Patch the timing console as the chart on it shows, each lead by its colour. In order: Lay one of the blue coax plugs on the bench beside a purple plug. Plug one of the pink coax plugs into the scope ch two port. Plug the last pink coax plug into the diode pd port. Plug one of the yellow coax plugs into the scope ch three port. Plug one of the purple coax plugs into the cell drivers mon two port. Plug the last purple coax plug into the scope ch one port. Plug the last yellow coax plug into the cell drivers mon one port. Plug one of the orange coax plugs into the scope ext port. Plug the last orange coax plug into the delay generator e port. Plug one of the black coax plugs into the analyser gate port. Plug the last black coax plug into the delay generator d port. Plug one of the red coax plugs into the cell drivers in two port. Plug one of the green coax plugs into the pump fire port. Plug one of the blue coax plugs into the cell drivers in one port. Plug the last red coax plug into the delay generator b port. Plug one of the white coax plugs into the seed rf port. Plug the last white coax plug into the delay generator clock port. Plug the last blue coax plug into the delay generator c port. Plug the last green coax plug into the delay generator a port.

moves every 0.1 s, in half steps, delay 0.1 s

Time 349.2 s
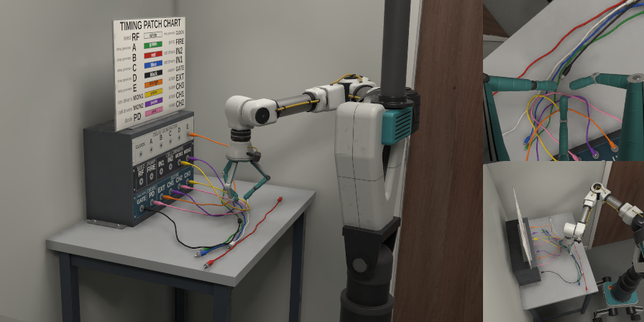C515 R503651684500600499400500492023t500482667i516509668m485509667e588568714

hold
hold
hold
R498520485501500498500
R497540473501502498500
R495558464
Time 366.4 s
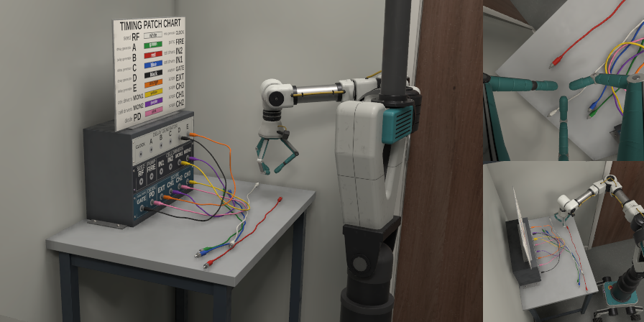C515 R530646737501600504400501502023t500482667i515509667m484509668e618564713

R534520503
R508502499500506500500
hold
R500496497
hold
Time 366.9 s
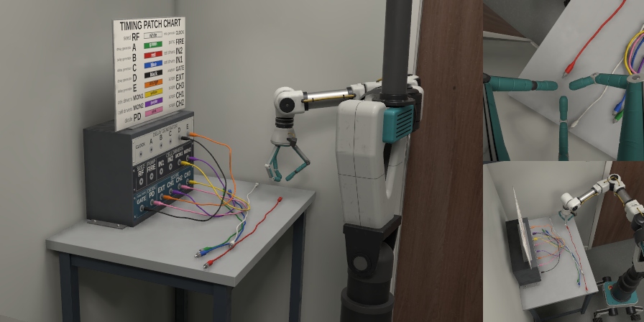C515 R537652739500600500402500520023t500482667i515509667m484509668e625565711

R498508490500502500500
R494524479500504500500
R491540468500508500500
R487548463500508500500
R486550464502508501500
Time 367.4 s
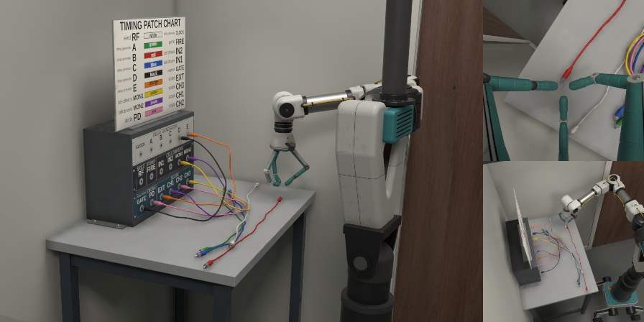C515 R536656736500600500403500523023t500482667i515509667m484509668e624566711

R489546470502506501500
R491540479502506501500
R498532487
R500526494
R500520497
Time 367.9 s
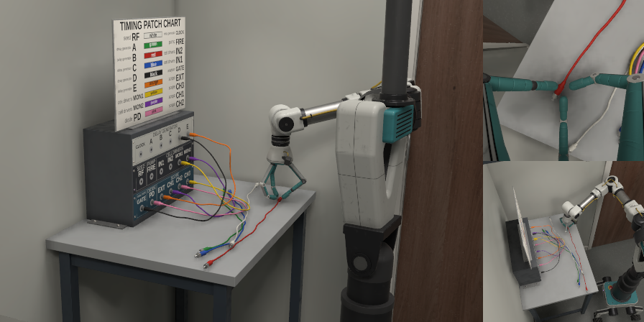C515 R534665731500600501404500527023t500482667i515509667m484509668e622569712

R500512497
hold
hold
hold
Rt500502500i498499500m503498500
Rt500505500i496498500m504497500
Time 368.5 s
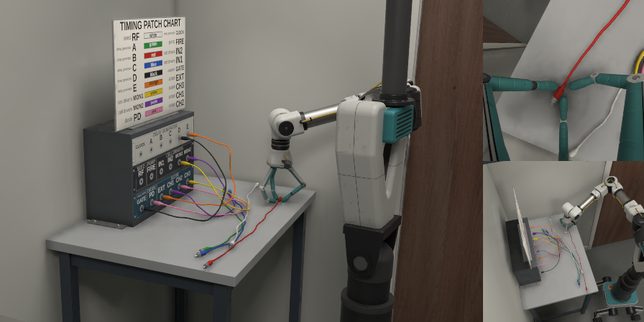C515 R534668731500600501404500527023t500482667i515509667m484509668e621569712

Rm505497500
Rt500505500i496498500m505497499
Rt500499500i500499500m500500499
Rt500503498i497498498m503498498
Rt500506496i494496496m506495496
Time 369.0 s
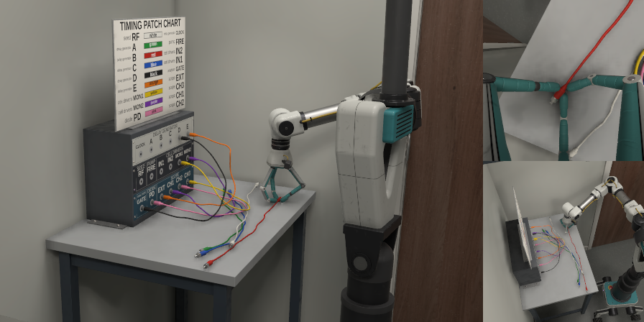C515 R534668731500600501404500527013t500487668i511507667m489507668e621569712

Rt500509495i492495495m509494495
Ri493495496m508494495
Rt500508496m507494496
hold
hold
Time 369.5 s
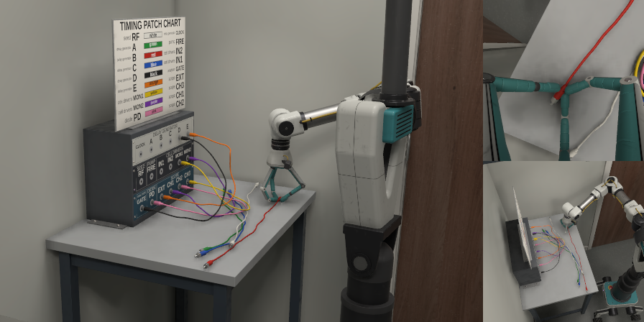C515 R534668731500600501404500527007t500487666i506506665m494507666e621569712

R501482498498498499500t500513493i491492494m510491493
R500466497500494497500t500518489i485489489m516488488
R493446499500490497500
R483434498501486496500t500518489i484488488m516486487
R463424503501484493500t500517490
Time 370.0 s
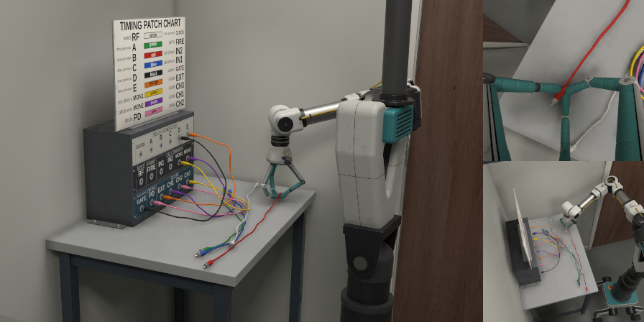C515 R534664731501600500403501524005t500489665i505506665m496507665e621569712

R445420505501482493500e441480513
R428416509502480491500
R418416508501480490500
R414416505502476489500
R411418502502472489500t500515492i486489489m513486489
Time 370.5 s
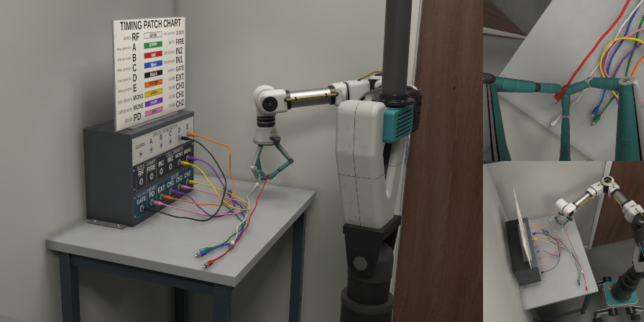C515 R523648733506600501401506511005t500489665i505506665m496507665e609565714

R412420498503466487500t500511495i490491492m510488492
R417424494506462487500
R419432490507458485500t500512495
R424442487509456484500e400474484
R428452482512454484500e405476481
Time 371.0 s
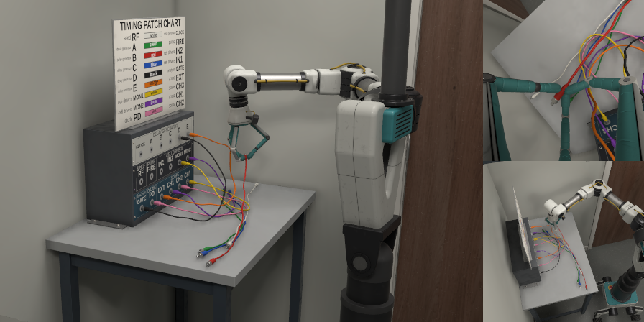C515 R506632734514599506402515487005t500489666i505506665m495507665e586560714

R432456481512452484500e418476479
R439460479513452485500e426482478
R444462475512452486500t500514493i490491493m511489492e433482479
R449464474513452488500e448482481
R453468472513452488500
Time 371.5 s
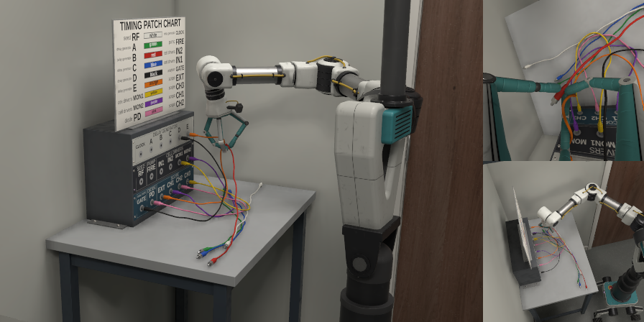C515 R492623731521596520414528457005t500489666i505506665m496507666e569555710

R460472470515452489500
R464476468516452490500
R471480464516452490500
R475484462518452492500
R478490462517452493500
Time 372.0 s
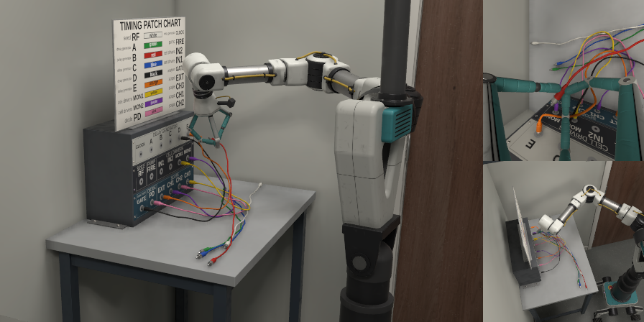C515 R483618727519591537436540434005t500489666i505506666m496507666e561551707

R478496462517452493500
R475506465517452496500e498500499
R469518465517452496500e497504500
R465532467518452497500e496510502
R462542467518452497500
